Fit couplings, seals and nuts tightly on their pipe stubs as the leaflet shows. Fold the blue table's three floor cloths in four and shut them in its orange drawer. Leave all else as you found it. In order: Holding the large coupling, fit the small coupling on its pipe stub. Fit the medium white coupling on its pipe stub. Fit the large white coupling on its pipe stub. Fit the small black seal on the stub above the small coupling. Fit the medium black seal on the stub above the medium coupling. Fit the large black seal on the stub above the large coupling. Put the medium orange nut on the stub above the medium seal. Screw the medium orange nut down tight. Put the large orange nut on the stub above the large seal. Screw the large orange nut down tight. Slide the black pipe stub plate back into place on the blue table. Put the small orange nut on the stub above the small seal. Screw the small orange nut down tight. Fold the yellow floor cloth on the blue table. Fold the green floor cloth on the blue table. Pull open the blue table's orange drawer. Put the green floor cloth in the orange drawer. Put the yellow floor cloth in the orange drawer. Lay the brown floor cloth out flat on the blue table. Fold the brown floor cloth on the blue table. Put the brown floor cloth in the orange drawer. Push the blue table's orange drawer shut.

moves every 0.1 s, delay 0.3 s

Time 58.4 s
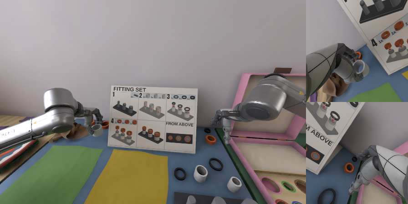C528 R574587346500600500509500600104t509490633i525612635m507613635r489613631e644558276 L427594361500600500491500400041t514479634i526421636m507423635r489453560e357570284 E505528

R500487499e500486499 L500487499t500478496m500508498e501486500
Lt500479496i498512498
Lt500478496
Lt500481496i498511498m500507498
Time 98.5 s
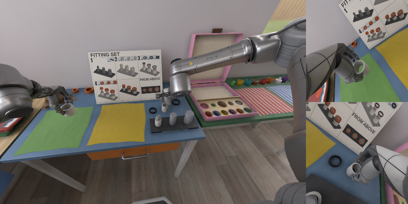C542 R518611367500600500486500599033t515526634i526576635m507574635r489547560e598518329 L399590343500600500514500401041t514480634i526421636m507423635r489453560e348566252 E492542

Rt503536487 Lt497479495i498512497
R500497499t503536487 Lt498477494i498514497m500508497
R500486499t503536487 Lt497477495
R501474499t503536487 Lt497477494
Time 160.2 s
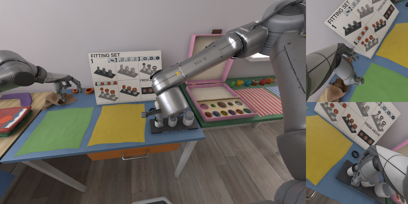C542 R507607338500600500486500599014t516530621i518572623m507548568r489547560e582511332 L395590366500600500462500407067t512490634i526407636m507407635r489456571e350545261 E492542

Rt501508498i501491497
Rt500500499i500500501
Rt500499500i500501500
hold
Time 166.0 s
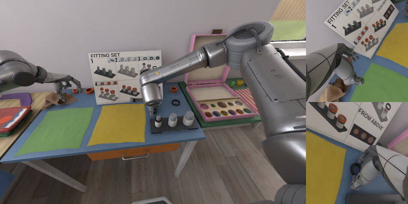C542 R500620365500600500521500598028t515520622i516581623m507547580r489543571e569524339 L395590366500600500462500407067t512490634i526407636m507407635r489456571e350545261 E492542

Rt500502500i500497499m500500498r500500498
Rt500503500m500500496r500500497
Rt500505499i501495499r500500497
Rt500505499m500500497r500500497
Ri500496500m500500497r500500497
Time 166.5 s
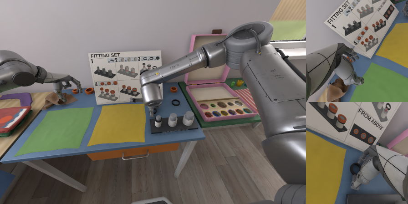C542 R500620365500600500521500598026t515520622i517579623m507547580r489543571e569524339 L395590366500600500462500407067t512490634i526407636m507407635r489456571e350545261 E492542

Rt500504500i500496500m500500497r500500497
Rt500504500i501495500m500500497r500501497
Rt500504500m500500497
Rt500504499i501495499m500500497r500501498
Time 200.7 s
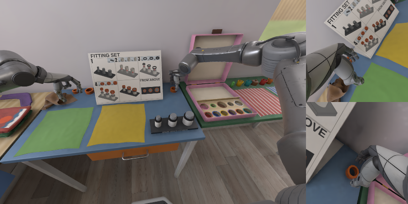C542 R537611416500600500486500599065t512510634i525591635m507591635r489544571e596528332 L395590365500600500462500407067t512490634i526407636m507407635r489456571e349545261 E492542

hold
R501503499
R501506499
R501508499
R500508498
R500508498
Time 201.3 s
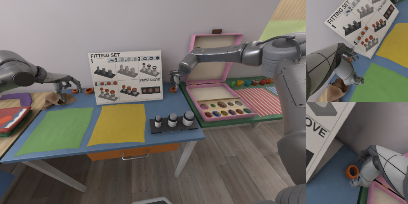C542 R537611417500600500486500599065t512510634i525591635m507591635r489544571e596529332 L395590365500600500462500407067t512490634i526407636m507407635r489456571e349545261 E492542

R501507498
R501505499
hold
hold
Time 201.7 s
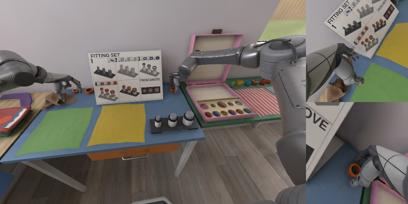C542 R537615416500600500486500599065t512510634i525591635m507591635r489544571e596530332 L395590365500600500462500407067t512490634i526407636m507407635r489456571e349545261 E492542

Rt500502500i500498500m500498500
Rt501505500i500495500m500495500
Rt501508500i500492500m500492500
Rt502510500i500490500m500490500
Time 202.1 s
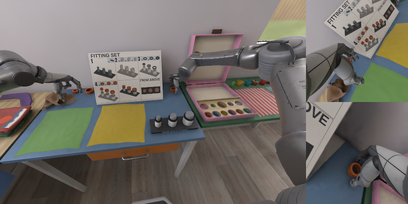C542 R537616416500600500486500599065t512510634i525591635m507591635r489544571e596531333 L395590365500600500462500407067t512490634i526407636m507407635r489456571e349545261 E492542

Rt502511500i500490500m500489500
Rt502510500i500489500m500489500
Rt500505499i500496499m500498499
Rt502524494i499489497m499491496r500500498
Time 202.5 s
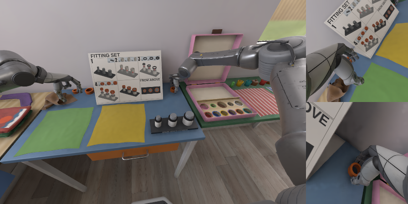C542 R537616416500600500486500599046t513519634i525581636m507581635r489544571e596531333 L395590365500600500462500407067t512490634i526407636m507407635r489456571e349545261 E492542

Rt504541486i498482495m499484493r500500497
Rt505544483i497478493m499480492r500500497
Rt505545483i497475493m500477492r500500497
Rt505544483r500500497
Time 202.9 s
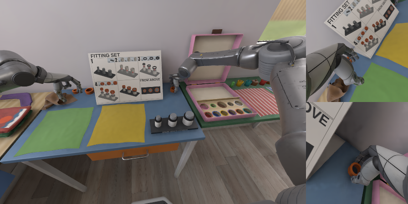C542 R537616416500600500486500599041t514521634i526579635m506578635r489544570e596531333 L395590365500600500462500407067t512490634i526407636m507407635r489456571e349545261 E492542

Rt505544483r500500497
Rt505545482r500501497
Rt505545482r500501497
Rt505545482r500501497
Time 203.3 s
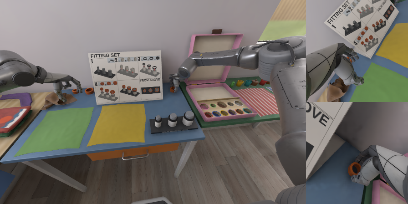C542 R537616416500600500486500599040t514522634i527578635m507578635r489544566e596531333 L395590365500600500462500407067t512490634i526407636m507407635r489456571e349545261 E492542

Rt505545482
Rt505545482r500501498
Rt505545482
Rt505545482r500501499
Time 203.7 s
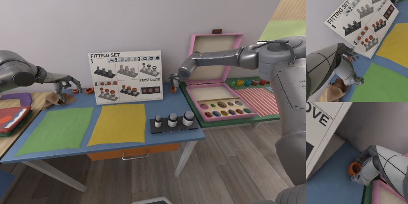C542 R537616416500600500486500599040t514522634i527578635m507578635r489545562e596531333 L395590365500600500462500407067t512490634i526407636m507407635r489456571e349545261 E492542

Rt505545482
Rt505545482
Rt505545482
Rt505545482
Rt505545482
Rt505545482
Rt505545482
R501497498t506545482
R501488496t506545482
R501477494t506545482
R501471493t506545482
R501471492t506545482
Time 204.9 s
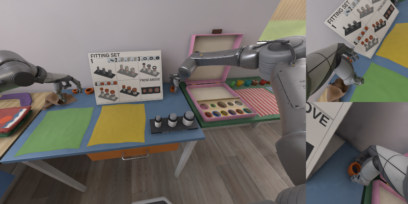C542 R537616416500600500486500599040t514522634i527578635m507578635r489546560e596531332 L395590365500600500462500407067t512490634i526407636m507407635r489456571e349545261 E492542

R501474491t506545482
R501476488t506545482
R501479481t506545482
R500481473t506545482
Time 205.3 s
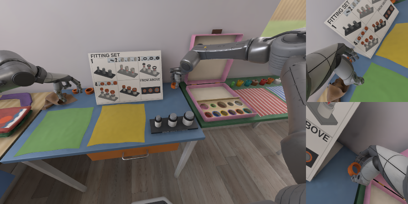C542 R537605413500600500486500599040t514522634i527578635m507578635r489546560e599525330 L395590365500600500462500407067t512490634i526407636m507407635r489456571e349545261 E492542

R499486464t506545482e510481487
R498489459t506545482e511482486
R498491457t506545482
R498493457t506545482
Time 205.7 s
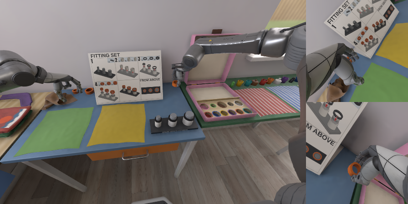C542 R537596405500600501486499599040t514522634i527578635m507578635r489546560e603519326 L395590365500600500462500407067t512490634i526407636m507407635r489456571e349545261 E492542

R497494457t506545482i496475492
R496494457499499500500t506545482
R495495460499494499500t506545482
R494497463499489499500t506545482
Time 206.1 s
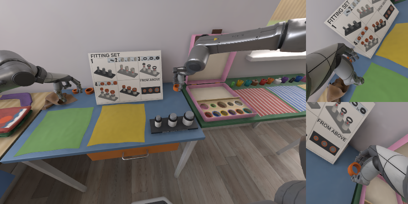C542 R536593387500600501486499599040t514522634i527578635m507578635r489546560e609512319 L395590366500600500462500407067t512490634i526407636m507407635r489456571e349545261 E492542

R493499466499486500500t506545482e508497491
R492500467499485500500t506545482
R491499466499484500500t506545482
R491500466499484500500t506545482
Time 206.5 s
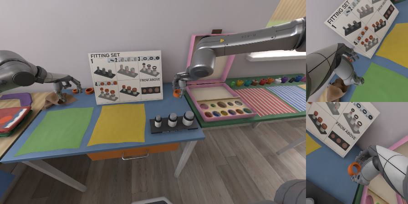C542 R534592372500600501476499597040t514522634i526578635m507578635r489546560e614509314 L395590366500600500462500407067t512490634i526407636m507407635r489456571e349545261 E492542

R491500466499484500500t506545482
R490500467499484500500t506545482
R490500467499484500500t506545482
R491501467499485500500t506545482
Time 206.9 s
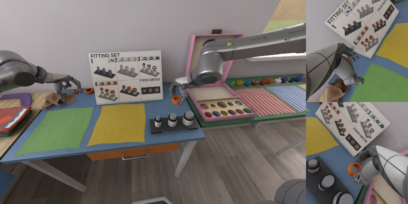C542 R530592358501600501455500589040t514522634i526578635m507578635r489546560e618508310 L394590366500600500462500407067t512490634i526407636m507407635r489456571e349546261 E492542

R493502472499488500500t506545482e501499498
R495504480499491500500t506545482
R497507489500495501500t506545482
R499509496500498501500t506545482
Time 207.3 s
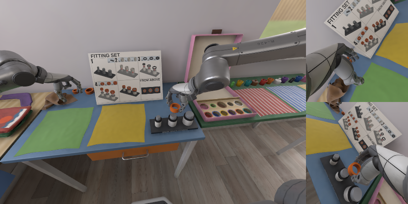C542 R526592345501600501437500577040t514522634i526578635m507578635r489546560e620509307 L394590366500600500462500407067t512490634i526407636m507407635r489456571e349546261 E492542

R500506499t506545482
Rt506545482
Rt506545482
Rt506545482
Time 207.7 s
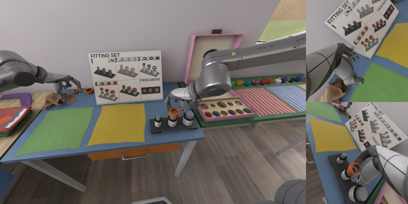C542 R525595341501600501432500573040t514522634i526578635m507578635r489546560e620509308 L394590366500600500462500407067t512490634i526407636m507407635r489456571e349546262 E492542

Rt506545482
Rt506545482
R501500499t506545482
R501501499t506545482
R501502499t506545482
R500502499500500499500t506545482
R500502499t506545482
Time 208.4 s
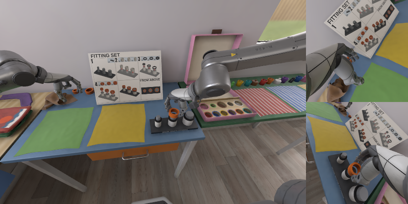C542 R525596341501600500432500573040t514522634i526578635m507578635r489546560e620510308 L394590366500600500462500407067t512490634i526407636m507407635r489456571e349546261 E492542

R500502499t506545482
R501502499t507545482
R501502499t507545482
R501502499t507545482
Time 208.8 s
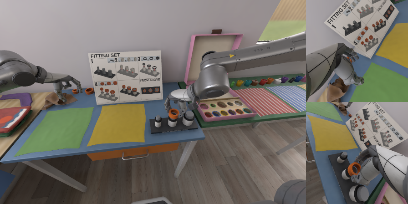C542 R525597341501600500432501573040t514522634i526578635m507578635r489546560e620510309 L395590366500600500462500407067t512490634i526407636m507407635r489456571e349546261 E492542

R500502499t507545482
R500502499t507545482
R501502499t507545482m499477491
R501502499t507545482
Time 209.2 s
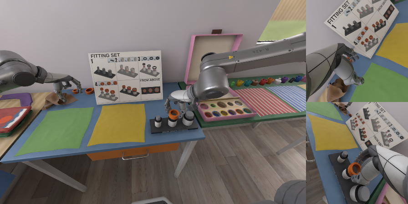C542 R525598341501600500432501573040t514522634i526578635m507578635r489546560e620511309 L395590366500600500462500407067t512490634i526407636m507407635r489456571e349546261 E492542

Rt507545482
Rt507545482
Rt507545482
Rt507545482
Rt507545482
Rt507545482
R501501499500501500500t507545482
R501501499500508500500t507545482
R501502499500515500500t507545482
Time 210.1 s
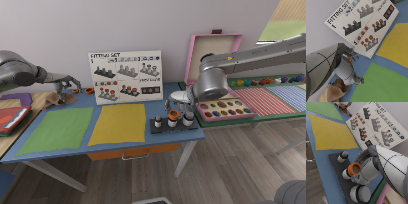C542 R525599341501600501432500573040t514522634i526578635m507578635r489546560e619511310 L395590366500600500462500407067t512490634i526407636m507407635r489456571e350546262 E492542

R501502499500519500500t507545482
R501502499500520500500t507545482e484497513
R501502499500520500500t507545482
R501502499500520500500t507545482
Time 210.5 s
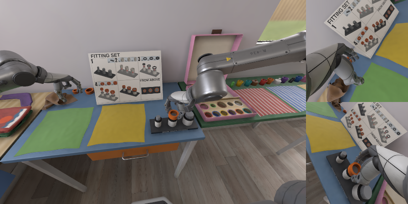C542 R525599341501600500443500582040t514522634i526578635m507578635r489546560e618511311 L394590366500600500462500407067t512490634i526407636m507407635r489456571e349546262 E492542

R501502498500520499500t507545482i496475493m499478491
R500502498500520499500t507545482
R500502499500520500500t507545482
R501502499500520500500t507545482
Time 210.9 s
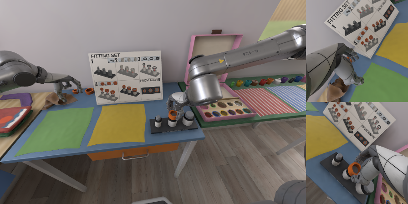C542 R525599341501600500468500595040t514522634i526578635m507578635r489546560e612510316 L395590366500600500462500407067t512490634i526407636m507407635r489456571e350546262 E492542

R500502499500520500500t507545482e475499515
R500502499500520499500t507545482
R500502499499520499500t507545482
R500502499499521500500t507545482
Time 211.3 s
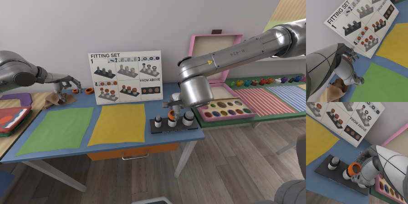C542 R525599341500600500496500600040t514522634i525579635m507578635r489546560e605510321 L395590366500600500462500407067t512490634i526407636m507407635r489456571e349546262 E492542

R500502499500520500500t507545482
R500502498500520500500t507545482
R500503499500520499500t507545482
R500503499500520499500t507545482
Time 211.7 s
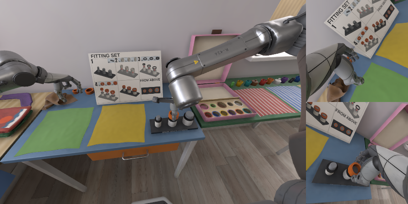C542 R525599341500600499525501597040t514522634i525579635m507578635r489546560e596509326 L395590366500600500462500407067t512490634i526407636m507407635r489456571e350546262 E492542

R500502499500520500500t507545482
R500503499500520500500t507545482e483504508
R499503499500520500500t507545482
R499503499500519500500t507545482
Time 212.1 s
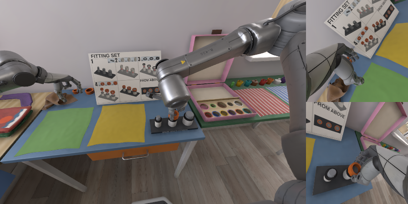C542 R525599341501600499551500586040t514522634i525579635m507578635r489546560e588511330 L395590366500600500462500407067t512490634i526407636m507407635r489456571e350546262 E492542

R500503499499512500500t507545482
Rt506545482
Rt506545482
Rt506545482
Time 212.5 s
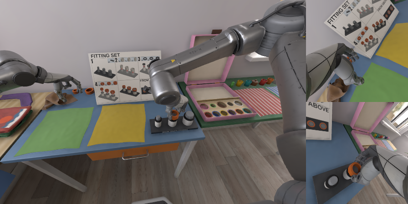C542 R524599341500600499572500569040t514522634i525579635m507578635r489546560e582512333 L395590366500600500462500407067t512490634i526407636m507407635r489456571e350546262 E492542

R500503499500501500500t506545482
R500503499500507501500t506545482
R499503499500514501500t506545482
R499503499500518500500t506545482
R499503500500518500500t506545482e487499503
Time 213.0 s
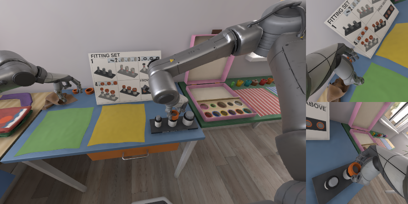C542 R525599341501600499574500567040t514522634i525579635m507578635r489546560e581512333 L395590366500600500462500407067t512490634i526407636m507407635r489456571e350546262 E492542

R499503500500518500500t506545482e486493501
R499503500500518500500t506545482
R500503500499518501500t506545482
R500503500499518501500t506544482m499477491
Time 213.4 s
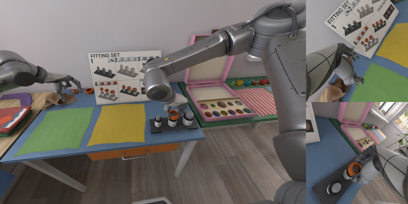C542 R524599341500600499588500547040t514522634i525579636m507578635r489546560e578512334 L395590366500600500462500407067t512490634i526407636m507407635r489456571e349545262 E492542

R499503500500519500500t506544482e493505504
R499503500500519500500t506545482e491499502
R500503500500518501500t506544482e491493499
R500503500500518501500t506544482
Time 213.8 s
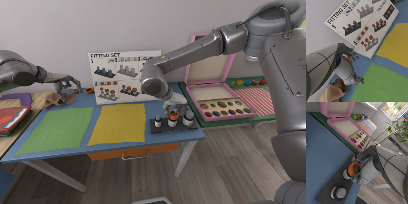C542 R524599341500600499597500523040t514523634i525579636m507578635r489546560e575512335 L395590366500600500462500407067t512490634i526407636m507407635r489456571e350546262 E492542

R499503500500518500500t506544482
R500503500500518500500t506544482
R500503500500518501500t505544482
R500503500500519501500t505544483
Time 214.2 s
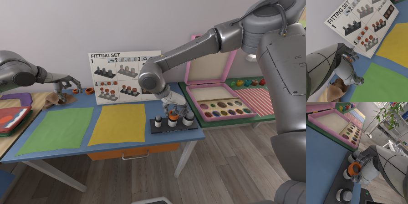C542 R524599341500600499600500497040t514523634i525579636m506578635r489546560e572510335 L395590366500600500462500407067t512490634i526407636m507407635r489456571e350546262 E492542

R500503500500519501500t505544483
R500503501500518501500t505544482
R500503501500518501500t505544482
R500503501500517501500t505544482
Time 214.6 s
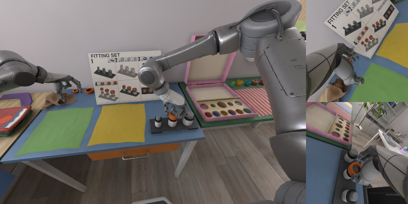C542 R524599341500600499596500471040t514523634i525579636m506578635r489546560e573513335 L395590366500600500462500407067t512490634i526407636m507407635r489456571e350546262 E492542

R500503500500511501500t505544483
Rt505544483
Rt505544483
Rt505544482
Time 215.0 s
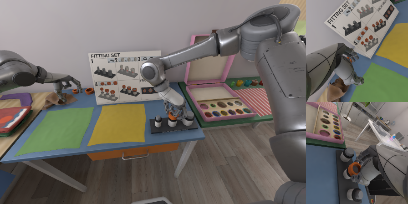C542 R524599341499600499586500449040t514523634i525579636m506578635r489546560e575515336 L395590366500600500462500407067t512490634i526407636m507407635r489456571e350546262 E492542

Rt503534489i498480495m500482494
R500501500501501500500t501512498i499493499m500494499
R500500500501501499500t500499500i500501500m500500501
Rm500501500
hold
Rt500499500i499500500m500500499
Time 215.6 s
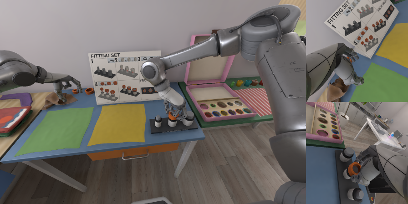C542 R524599341499600499585500447041t514522634i525580636m506579635r489546560e575515336 L395590366500600500462500407067t512490634i526407636m507407635r489456571e350546262 E492542

R501500499t500497500i499502500m500501500
Rt499494500i500504500m500504500r500499503
Rt500497500r500498506
Rt500500501i501501499r500497507
Rt500502500i500498500m501499500r500499506
